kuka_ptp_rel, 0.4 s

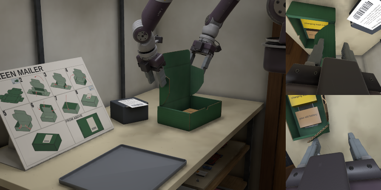R joints 4 40 39 60 41 41 -124, 558 -132 183, 14 41 -90, 99 -7 12, 70. L joints 8 51 22 71 44 45 46, 547 150 176, 7 -48 -87, 100 -1 9, 46. Torso joints 874. Base. Camera -277 1191 455, 63 -74 -24, -76 -65 0

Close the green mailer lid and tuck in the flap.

R: PTP_REL {A1 -1.87, A2 -1.84, A3 1.83, A4 1.76, A5 1.81, A6 -2.06, A7 -0.45}
L: PTP_REL {A1 -3.16, A2 -0.38, A3 0.69, A4 0.89, A5 2.04, A6 -0.95, A7 1.06}
L: GRIP(33.1)
